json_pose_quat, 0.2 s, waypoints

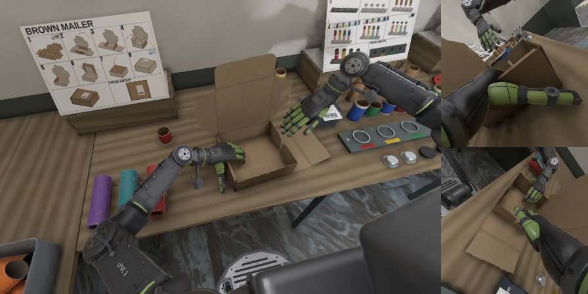R 491 -230 132, 1 -19 -98, -11 97 -19, 30, tips 55 104 74, 27 144 97, 4 153 102, -18 145 97, -40 123 85. L 470 55 11, 7 -43 -90, -9 89 -44, 80, tips 107 15 71, 21 -80 125, 4 -80 125, -12 -81 122, -28 -83 109. Base. Camera 82 173 686, 58 -10 -81, -21 -98 -3
{"right": {"position": [0.491, -0.230, 0.132], "rotation": [0.002, -0.055, 0.994, -0.098], "gripper": 0.030, "thumb": [0.055, 0.104, 0.074], "index": [0.027, 0.144, 0.097], "middle": [0.004, 0.153, 0.102], "ring": [-0.018, 0.145, 0.097], "little": [-0.040, 0.123, 0.085]}, "left": {"position": [0.470, 0.055, 0.011], "rotation": [0.024, -0.049, 0.973, -0.224], "gripper": 0.080, "thumb": [0.107, 0.015, 0.071], "index": [0.021, -0.080, 0.125], "middle": [0.004, -0.080, 0.125], "ring": [-0.012, -0.081, 0.122], "little": [-0.028, -0.083, 0.109]}, "base": [0.000, 0.000, 0.000]}

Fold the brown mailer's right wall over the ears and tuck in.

{"right": {"position": [0.492, -0.237, 0.133], "rotation": [-0.006, -0.054, 0.998, -0.015], "gripper": 0.029, "thumb": [0.056, 0.104, 0.075], "index": [0.027, 0.143, 0.097], "little": [-0.040, 0.123, 0.086]}, "left": {"position": [0.466, 0.056, -0.003], "rotation": [0.013, -0.052, 0.972, -0.231], "thumb": [0.107, 0.015, 0.070], "index": [0.021, -0.079, 0.125], "ring": [-0.013, -0.081, 0.122], "little": [-0.027, -0.083, 0.109]}}
